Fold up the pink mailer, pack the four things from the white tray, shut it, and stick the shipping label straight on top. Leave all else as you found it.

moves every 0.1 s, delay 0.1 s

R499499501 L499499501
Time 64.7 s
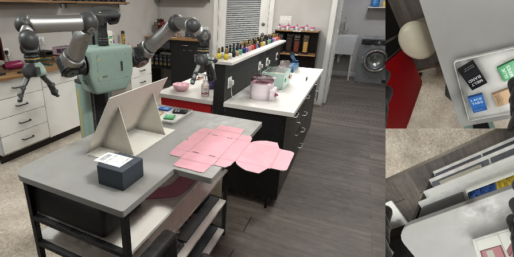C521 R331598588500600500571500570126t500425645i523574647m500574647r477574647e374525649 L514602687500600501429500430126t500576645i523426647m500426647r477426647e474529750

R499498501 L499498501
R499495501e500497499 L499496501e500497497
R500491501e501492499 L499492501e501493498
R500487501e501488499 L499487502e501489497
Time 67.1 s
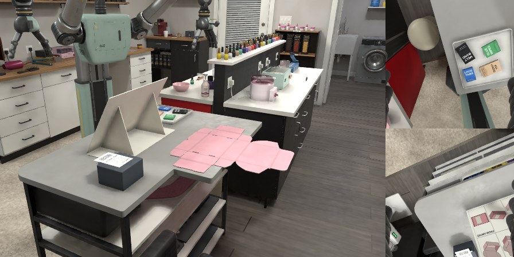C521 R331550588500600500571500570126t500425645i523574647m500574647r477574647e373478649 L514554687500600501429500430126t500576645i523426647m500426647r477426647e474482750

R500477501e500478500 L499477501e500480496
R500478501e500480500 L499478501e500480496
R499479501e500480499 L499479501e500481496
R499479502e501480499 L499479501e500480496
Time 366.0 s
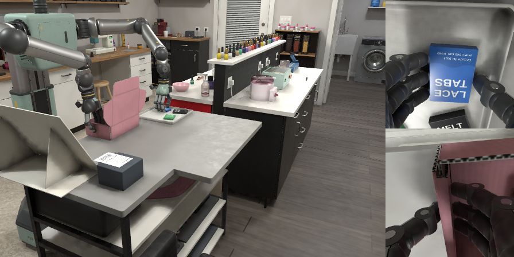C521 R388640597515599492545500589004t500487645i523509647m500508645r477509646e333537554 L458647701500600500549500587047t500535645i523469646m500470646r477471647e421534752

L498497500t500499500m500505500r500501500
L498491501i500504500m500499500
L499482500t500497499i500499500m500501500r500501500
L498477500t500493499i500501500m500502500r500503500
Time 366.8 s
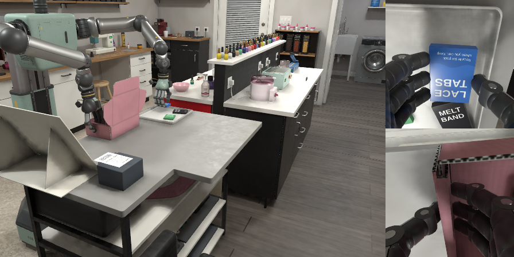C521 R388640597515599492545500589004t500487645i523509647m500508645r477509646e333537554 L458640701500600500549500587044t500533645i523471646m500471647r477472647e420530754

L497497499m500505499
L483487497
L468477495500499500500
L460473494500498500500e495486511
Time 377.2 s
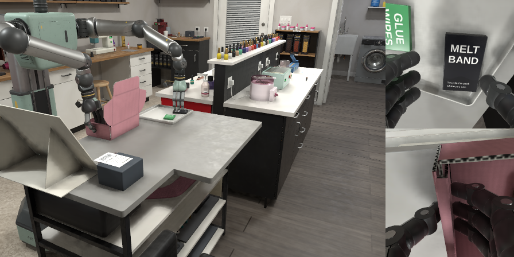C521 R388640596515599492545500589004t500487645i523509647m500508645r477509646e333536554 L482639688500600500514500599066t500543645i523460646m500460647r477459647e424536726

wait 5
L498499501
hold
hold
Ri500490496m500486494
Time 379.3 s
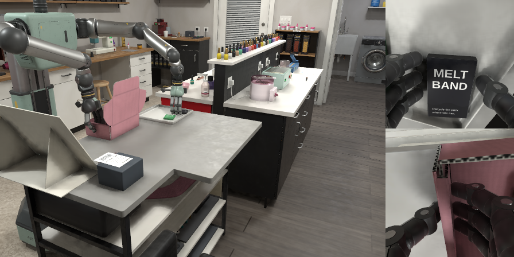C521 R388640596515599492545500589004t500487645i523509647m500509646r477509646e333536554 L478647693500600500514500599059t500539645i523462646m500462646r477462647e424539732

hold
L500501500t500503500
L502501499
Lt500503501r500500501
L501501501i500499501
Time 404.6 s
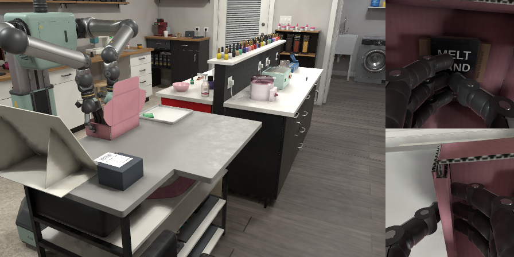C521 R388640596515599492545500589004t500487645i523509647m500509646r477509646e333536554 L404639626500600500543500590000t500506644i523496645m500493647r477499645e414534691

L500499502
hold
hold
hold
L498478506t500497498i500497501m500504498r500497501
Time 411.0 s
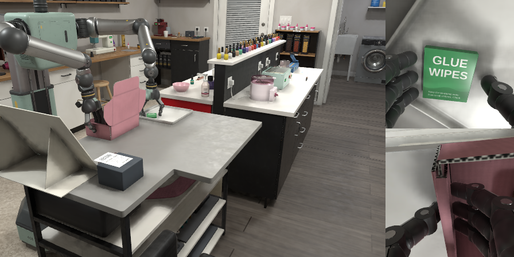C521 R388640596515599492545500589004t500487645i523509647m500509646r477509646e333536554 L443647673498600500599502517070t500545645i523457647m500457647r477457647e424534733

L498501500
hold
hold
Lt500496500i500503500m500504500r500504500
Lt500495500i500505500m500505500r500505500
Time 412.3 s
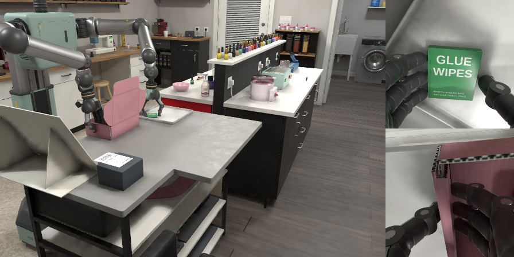C521 R388639597515599492545500589004t500487645i523509647m500509646r477509646e333536554 L443647673498600499599502515055t500541645i523466646m500469647r477469647e424534733

L498511501m500505500r500505500
L498513501i500505500m500505500r500505500
Lt500499500i500505500m500505500r500499500
Lm500500501r500499500
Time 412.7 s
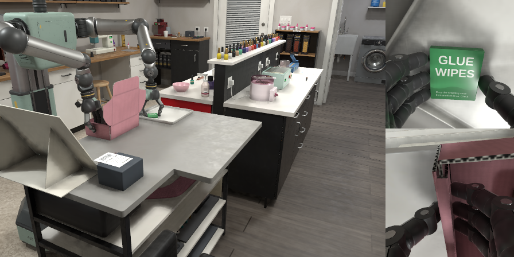C521 R388640596515599492545500589004t500487645i523509647m500508646r477509646e334536554 L442647673498600499599502515053t500542644i523469646m500471646r477471646e424535732

Lt500499500
hold
L499509502t500499501
L499502502e500497499
L499494502i500504500e499494500
L498485502i500499500m500501500r500501500
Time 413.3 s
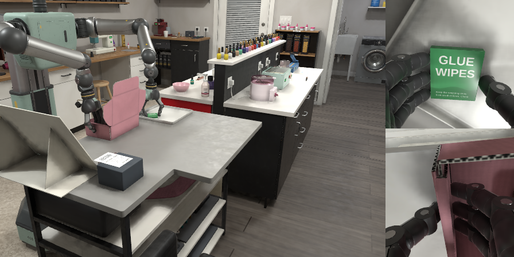C521 R389640596515599492545500589004t500487645i523508647m500508646r477509646e334536554 L443647673497600500599503515054t500542645i523471646m500470647r477471647e424533732

L497481501t500495500i500501500m500503499r500502500
L499487501500500500500t500493500i500502500m500504499r500503500
L499497501t500494499r500503499
Lt500498500m500503500r500502500
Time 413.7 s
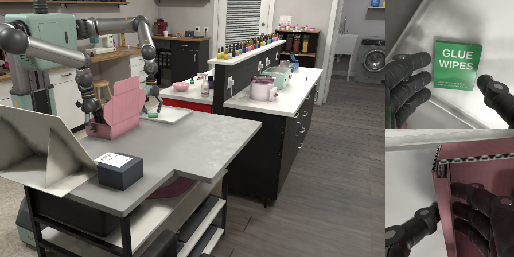C521 R388639597515599492545500589004t500487645i523508646m500508646r477509646e333537553 L442642673497600499599503515047t500538645i523472646m500473647r477473647e423531734

Lt500497500i500505500m500505500r500505500
Lt500495500
Li500505500m500505500r500504500
Lt500495500i500505500m500505500r500505500
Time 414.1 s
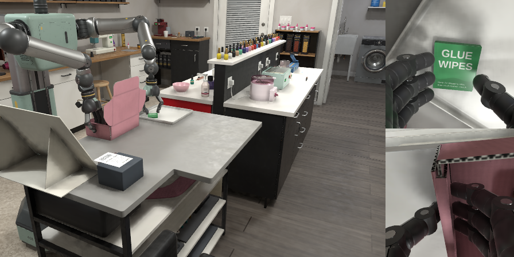C521 R388640596515599492545500589004t500487645i523508646m500508646r477509646e333537553 L443642673497600499599503515039t500534645i523477646m500478646r477477646e423531734

Lt500495500i500504500m500505500r500505500
Lt500495500i500504500m500505500
Lt500495500i500504500m500505500r500505500
Lt500495500i500504500m500505500r500505500
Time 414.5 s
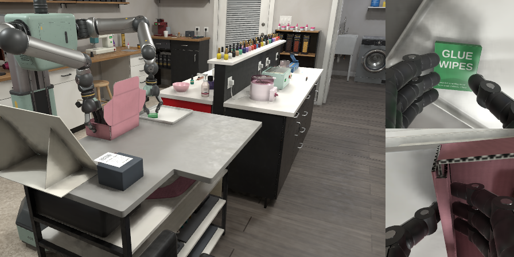C521 R388640596515599492545500589004t500487645i523508646m500508646r477509646e333537553 L443642673497600499599503515027t500528645i523482646m500484647r477482646e423531734

Lt500495500i500504500m500505500
Lt500496500i500504500m500505500r500505500
Lt500496500i500504500m500505500r500505500
Lt500496500i500505500m500505500r500505500
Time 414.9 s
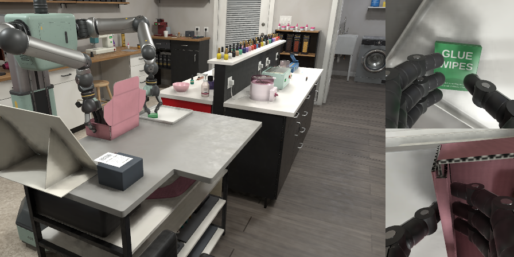C521 R388640596515599492545500589004t500487645i523508646m500508646r477509646e333537553 L443642673497600499599503515016t500523645i523486646m500489647r477488647e423531734

Lt500496500i500505500m500505500r500505500
Lt500496500i500505500m500505500r500505500
Lt500496500i500505500m500504500r500505500
Lt500496500i500505500r500504500
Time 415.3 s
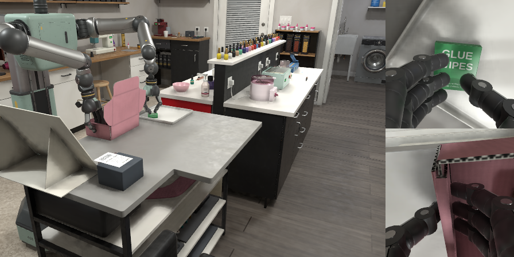C521 R388640596515599492545500589004t500487645i523508646m500508646r477509646e333537553 L443642673497600499599503515008t500520645i523491647m500494647r477493647e423531734

Lt500496500i500504500
Lt500496500
Li500494500m500492500r500493500
Lt500501500i500489500m500489500r500489500
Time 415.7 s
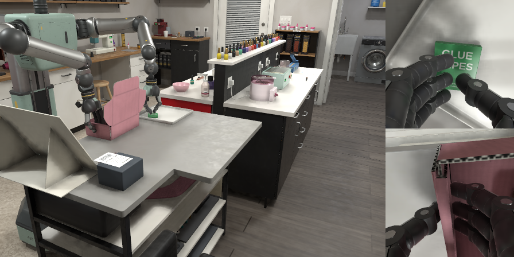C521 R388640596515599492545500589004t500487645i523508646m500508646r477509646e333537553 L442642673497600499599503515004t500515645i523493646m500493647r477493647e423531734

Lt500506500i500486500m500486500r500486500
Lt500509500i500487500m500487500r500487500
Lt500511500i500487500m500487500r500487500
Lt500512500i500488500m500487500r500488500
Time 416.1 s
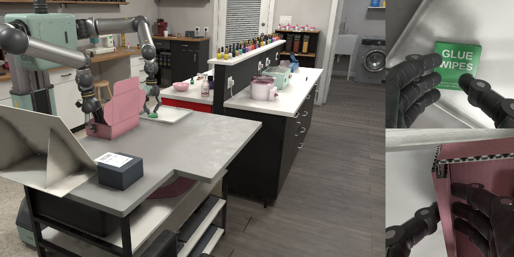C521 R388640596515599492545500589004t500487645i523508646m500508646r477509646e333537553 L442642673497600499599503515028t500523645i523477646m500478647r477478647e423531734

Lt500513500i500488500m500487500r500488500
Lt500513500i500488500m500488500r500488500
Lt500513500i500488500m500488500r500488500
Lt500511500i500490500m500490500r500489500
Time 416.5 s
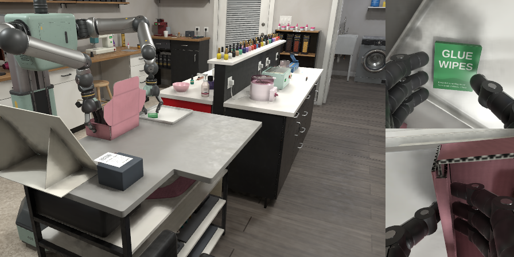C521 R388640596515599492545500589004t500487645i523508646m500508646r477509646e333537553 L443642673497600499599503515053t500535645i523465647m500465647r477466647e423531734

Li500493500r500493500
hold
hold
Rt500521489i500490495m500487494r500492496
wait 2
L501505501500503498500
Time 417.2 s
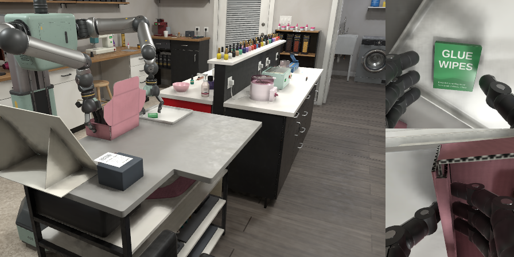C521 R388640596515599492545500589004t500487645i523509646m500509646r477509646e333537553 L442642673497600499599503515066t500543645i523459647m500459647r477459647e423531734

L503511502500506497500
L502513502500504497500
L501512501
L499507501
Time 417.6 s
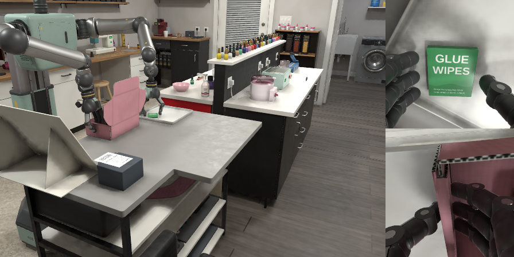C521 R388640596515599492545500589004t500487645i523509646m500509646r477509646e333537553 L444647674500600500600500510066t500543645i523459646m500459646r477459647e423533733

L499503501
hold
hold
Lt500496500i500504500m500504500r500503500
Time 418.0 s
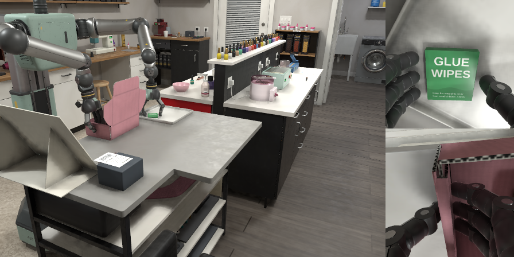C521 R388640596515599492545500589004t500487645i523509646m500509646r477509646e333537554 L444647674499600500600501510066t500543645i523459646m500459646r477459647e423533733

L499503501500500499500t500495500i500505500m500505500r500505500
Lt500495500
Lt500495500i500505500m500505500r500505500
Lt500495500i500505500m500505500r500505500
Lt500495500r500505500
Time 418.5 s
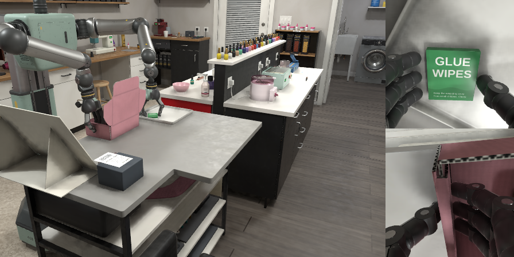C521 R388640596515599492545500589004t500487645i523509646m500509646r477509646e333537554 L443647673499600500600501510059t500539645i523462646m500462646r477462646e424533733

Lt500495500i500505500m500505500r500505500
Lt500495500i500505501m500505500r500505500
Lt500495500r500505500
Lt500499500m500505500r500505500
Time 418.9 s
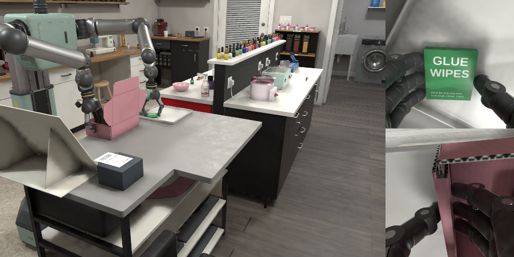C521 R388640596515599492545500589004t500487645i523509646m500509646r477509646e333537554 L443647673500600500600500510052t500536645i523464646m500466646r477466647e423533733

Li500505500m500499500r500499500
Lr500499500
hold
Li500500501m500501500r500501500
Lt500493499i500503500m500504500r500504500
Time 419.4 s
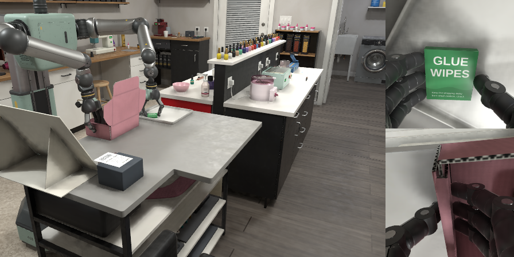C521 R388640596515599492545500589004t500487645i523509646m500509646r477509646e333537554 L443647673499600500600501510051t500534645i523465646m500466646r477467646e423533732

Lt500487497i500506499m500507499r500507499
Lt500483496i500508499m500508499r500509499
Li500509499m500508499
Li500509499m500509499r500510499
Li500510499
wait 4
Lt500488498i500507500m500507500r500507499
Lt500490498i500506500m500506499r500506499
Lt500492499i500505500m500505500
Lt500496500i500503500m500503500r500504500
hold
Lt500495499
Li500504500m500504500
hold
hold
L500499502
L500495502
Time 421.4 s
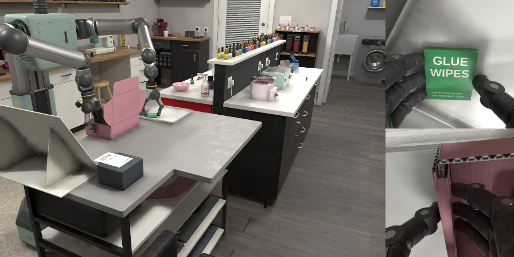C521 R388640596515599492545500589004t500487645i523509646m500509646r477509646e333537554 L443647673499600499600501510051t500535645i523465646m500466647r477467647e423533733

L500489501
L499485500
L498489500
hold
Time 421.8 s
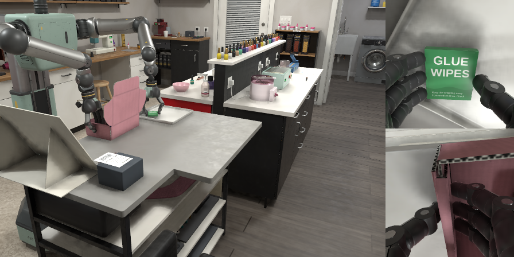C521 R388640597515599492545500589004t500487645i523509646m500509646r477509646e333537553 L444643674500600499600500510051t500535645i523466647m500466647r477467647e423531734

hold
hold
hold
L491489499500493500500
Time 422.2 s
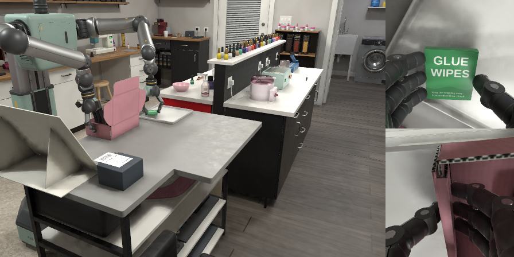C521 R388640596515599492545500589004t500487645i523509646m500509646r477509646e333537553 L444643674500600500600500510051t500535645i523466647m500466647r477467647e423531734

L483479497500486500500
L480475496500483500500
L480477495500482500500e499489500
L479481491500483500500
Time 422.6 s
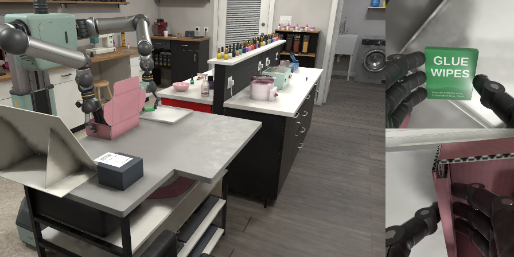C521 R388639597515599492545500589004t500487645i523509646m500509646r477509646e333537553 L436633672501600499594499533051t500535645i523466647m500466647r477467647e423527737

L477487486500483501500
Ri500491496m500486494r500492497 L476491481500483501500
L475493478501483501500
L474494477500482500500
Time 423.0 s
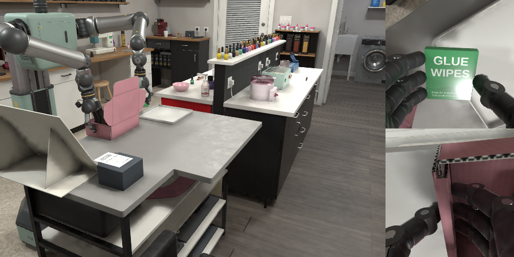C521 R388640597515599492545500589004t500487645i523509646m500509646r477509646e333537554 L428629665500600500585500553051t500535645i523466647m500467647r477467647e423526731

L474495477500482500500
L475495473500483500500e498498471
L477497468500483501500e495492463
L477498461500483500500e493495458
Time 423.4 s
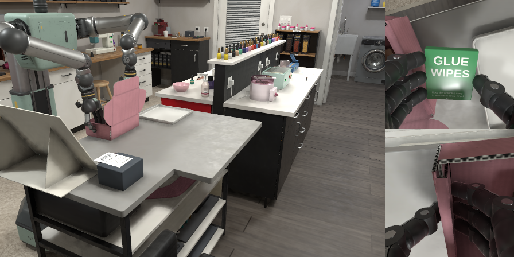C521 R388639597515599492545500589004t500487645i523509646m500509646r477509646e333536554 L417627654500600500568500574051t500535645i523466647m500467647r477467647e422525719

L478499458500484500500e491504456
L478501457500484500500e489507456
L479504458499485500500e486505456
L483513466499492500500e485504461
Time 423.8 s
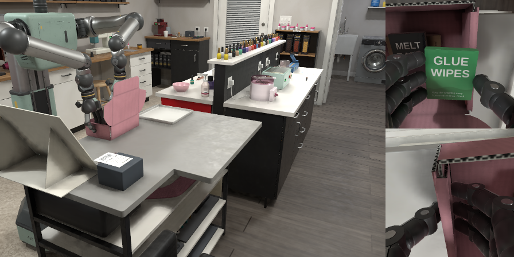C521 R388640596515599492545500589004t500487645i523509646m500509646r477510646e333536554 L407628633500600501545499589051t500535645i523466647m500467647r477467647e417526700

L489522474e488510470
L495524486
L498522496
L499513501
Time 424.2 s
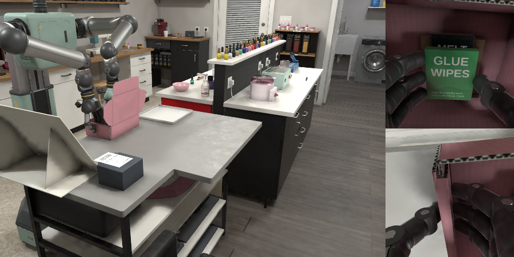C521 R388640596515599492545500589004t500487645i523509646m500509646r477510646e333536554 L404638625500600501544500590051t500535645i523466647m500467647r477467647e413531690

hold
hold
hold
L500500501
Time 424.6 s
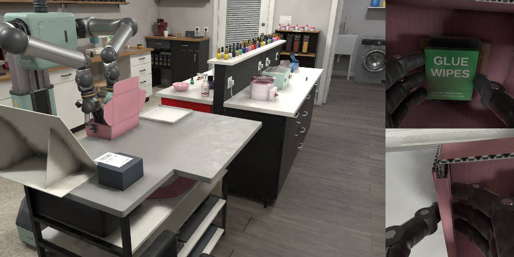C521 R388640596515599492545500589004t500487645i523509646m500509646r477510646e333536554 L404639626500600500544500590051t500535645i523466647m500467647r477467647e413532691

hold
R499502501 L499500501500499500500
R499506501 L499502501
R499507501 L500503501
R499507501
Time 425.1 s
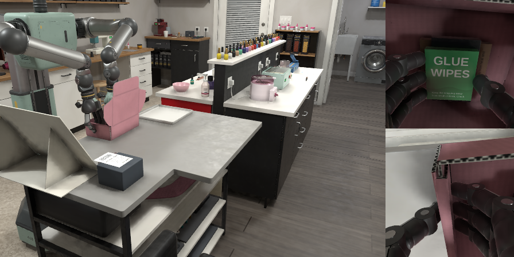C521 R388640596516598492545500589003t500488644i523509646m500509646r477509646e333537554 L404639625500600500543500590051t500535645i523466647m500467647r477467647e413533690

hold
R499507501 L500502501
Ri500489496m500489496r500490496
Lt500497500i500501500m500502500r500502500
Lt500500501i500501500m500501500r500501500
Lt500501500i500499500m500499500r500499500
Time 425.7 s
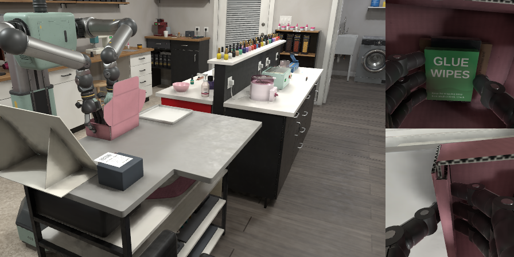C521 R388640596516598492545500589004t500487644i523508646m500509646r477509646e334537554 L404640625500600500543500590052t500536645i523466647m500466647r477467647e413533690

hold
Lt500501499i500498500m500498500r500498500
Li500498500m500498500r500498500
Lt500505500i500495500m500495500r500495500
Lt500504500i500496500
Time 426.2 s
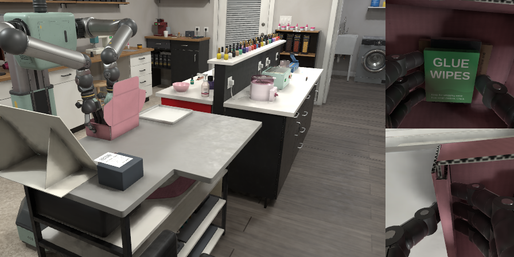C521 R388640596516598492545500589004t500487644i523508646m500509646r477509646e334537554 L404640626500600500543500590056t500538645i523463647m500464647r477465647e413533690

Lr500496500
Li500499500
L500492501
L499480501500501500500
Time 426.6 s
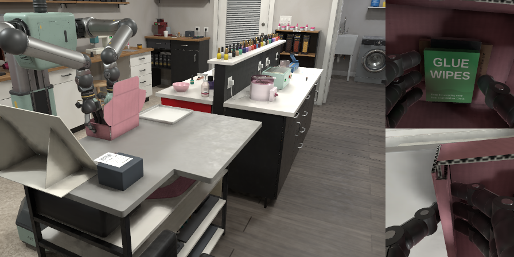C521 R388640596516598492545500589004t500487644i523508646m500509646r477509646e334537554 L404639626500600500543500590062t500541645i523461647m500461647r477461647e413532690

L498472503498504499500
L496469508495509499500
L496469513493513499500e509477528
L497468515492515498500e509477533
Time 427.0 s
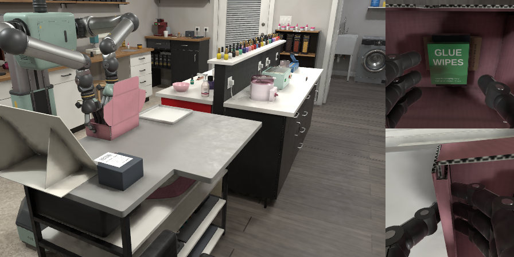C521 R388640596516598492545500589004t500487644i523508646m500509646r477509646e334537554 L403626628501600493554505584063t500541645i523461647m500461647r477461647e416524699

L498472514491516498500e508481535
L500477510491516498500
L502480507491515499500
L503481506491515499500
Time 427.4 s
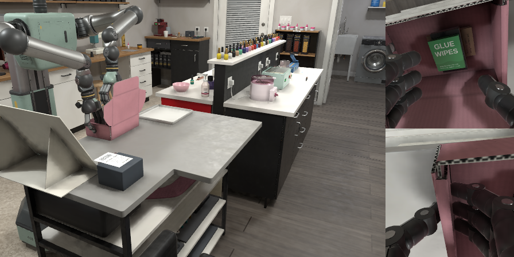C521 R388640596516598492545500589004t500487644i523508646m500509646r477509646e333537554 L403616632501598480572513568063t500541645i523461647m500461647r477461647e419517713

L503481507491516498500
L502482507491516498500
L503482507491516498500
L503481507491515498500
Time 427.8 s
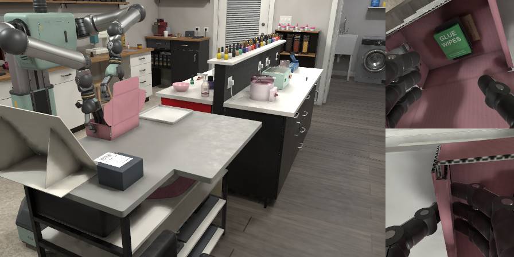C521 R388640596516598492545500589004t500487644i523508646m500509646r477509646e333537554 L404606635497594465588519544063t500541645i523461647m500461647r477461647e421515728

L503481506491515499500
L503481506491516499500
L503482507491516498500e497499529
L503482507491515498500e496498527
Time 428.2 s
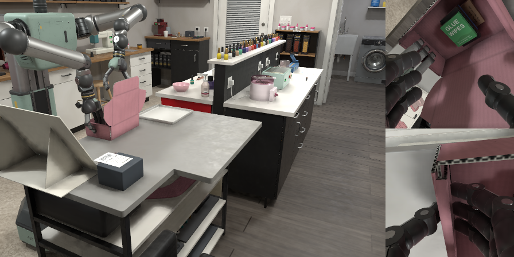C521 R388640596516598492545500589004t500487644i523508646m500509646r477509646e333537554 L405598638490588454596521520063t500541645i523461647m500461647r477461647e420515741

L503482506491515498500
L505481504491516498500
L508480501491516498500
L512479498490516499500
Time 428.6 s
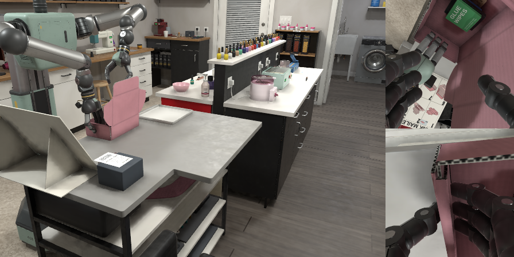C521 R388640596516598492545500589004t500487644i523508646m500509646r477509646e333537554 L408590639481582446598519494063t500541645i523461647m500461647r477461647e418515751

L513480496491515499500
L514480496491515498500
L514479495491515498500
L514478495491516498500
